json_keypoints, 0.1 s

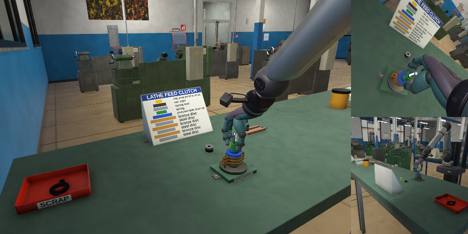R 494 -86 95, 0 0 -100, 97 -26 0, 33, tips 15 23 124, 24 70 125, 6 71 125, -10 41 66, -22 40 59. Base. Camera 73 385 395, 80 -50 -32, -54 -84 -3
{"arm": {"points": [494.2, -86.2, 214.5, 468.7, -79.0, 94.6, 519.5, -92.6, 94.5], "thumb": [14.9, 23.0, 124.0], "index": [24.0, 70.3, 124.9], "middle": [5.9, 70.9, 124.9], "ring": [-9.8, 40.8, 65.8], "little": [-21.6, 39.5, 59.0]}, "base": [0.0, 0.0, 0.000]}

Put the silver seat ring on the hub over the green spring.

{"arm": {"points": [494.0, -86.2, 234.1, 465.0, -78.1, 114.2, 522.7, -93.5, 114.1], "thumb": [14.9, 19.1, 124.0], "index": [24.0, 74.1, 124.9], "middle": [5.9, 74.7, 124.9], "ring": [-9.9, 39.9, 66.3], "little": [-21.3, 38.7, 59.7]}, "base": [-0.1, 0.1, 0.000]}
